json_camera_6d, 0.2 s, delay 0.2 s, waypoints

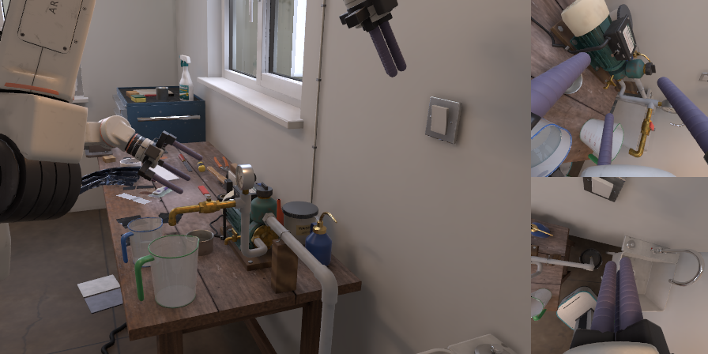R 233 -196 815, 46 84 29, 88 -41 -23, 8. L -226 -5 1319, 85 50 15, 52 -80 -29, 111. Camera 1425, 3 -95 -32
{"right": {"position": [0.233, -0.196, 0.815], "rotation": [0.079, -0.361, 0.929, 0.882, -0.409, -0.234], "gripper": 0.008}, "left": {"position": [-0.226, -0.005, 1.319], "rotation": [0.027, -0.328, 0.944, 0.522, -0.801, -0.293], "gripper": 0.111}}

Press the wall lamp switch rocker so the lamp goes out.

{"right": {"position": [0.251, -0.193, 0.853], "rotation": [-0.005, -0.352, 0.936, 0.816, -0.543, -0.200], "gripper": 0.000}, "left": {"position": [-0.226, -0.006, 1.319], "rotation": [0.034, -0.323, 0.946, 0.531, -0.796, -0.291], "gripper": 0.116}}
